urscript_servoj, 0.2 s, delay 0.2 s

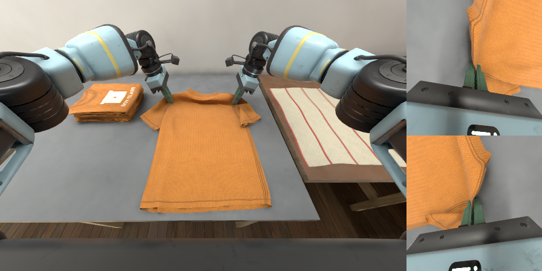R joints 129 13 -105 41 -62 79 -66, 693 -136 31, -2 26 -96, 100 1 -2, 3. L joints 129 14 -105 42 -61 79 -65, 695 140 34, -2 -28 -96, -100 -1 2, 3. Torso joints 300. Base. Head 0 52. Camera 221 0 394, 62 0 -79, 0 -100 0
servoj([2.2484, 0.2346, -1.8408, 0.7222, -1.0741, 1.3775, -1.1485]) # right
rq_move(249) # right
servoj([2.2513, 0.2474, -1.8364, 0.7246, -1.0661, 1.3740, -1.1415]) # left
rq_move(249) # left
set_torso([0.300])
set_base([0.000, 0.000, 0.0000])
set_head([0.0007, 0.9083])

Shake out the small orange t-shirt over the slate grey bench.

servoj([2.2252, 0.1716, -1.8463, 0.6035, -1.0909, 1.3822, -1.1998]) # right
rq_move(255) # right
servoj([2.2301, 0.1997, -1.8414, 0.6334, -1.0836, 1.3664, -1.1865]) # left
rq_move(255) # left
set_base([0.000, 0.000, 0.0001])
set_head([0.0005, 0.9058])
